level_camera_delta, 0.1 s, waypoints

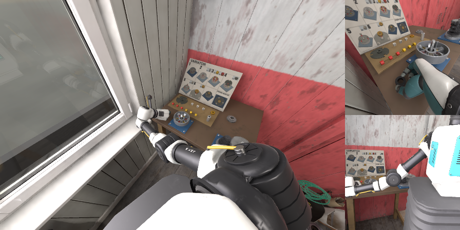R -49 656 597, 6 77 64, 100 -1 -8, 15, tips 16 26 124, 15 68 125, 7 43 66, -9 40 59, -21 40 54. Base. Head -36 48. Camera 1490, 1 75 66, 100 -1 0

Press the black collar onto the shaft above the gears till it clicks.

R501477499500499499485t500515496i502486497m500501497r499502497l500501498 B501500500 E504501
